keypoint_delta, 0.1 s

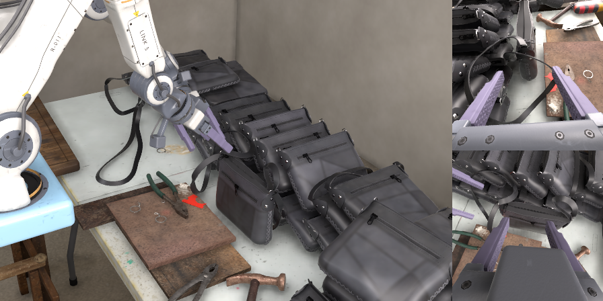R -3 645 1146, 51 74 44, 65 0 -76, 60. L -31 740 1312, 49 54 -68, -82 1 -58, 80. Camera 898, 1 50 86, 100 -3 0

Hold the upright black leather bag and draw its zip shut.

done
